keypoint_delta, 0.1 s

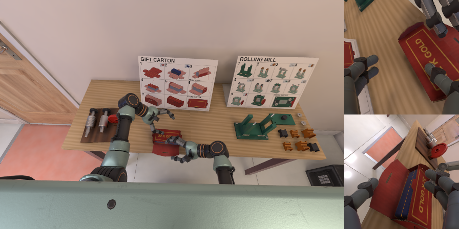R -5 710 220, -86 48 18, -25 -70 67, 80, tips 0 -49 145, 12 48 147, -12 48 147. L -29 684 346, 68 73 -8, -52 40 -75, 80, tips 0 49 145, 12 -47 146, -12 -48 147. Base. Camera 1543, 0 86 51, 100 0 0

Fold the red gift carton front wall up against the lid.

R500506502501504496499498502t500500500i500500500m500500500 L499507498498503498504495505t500506500i500500500m500500500 B500500500
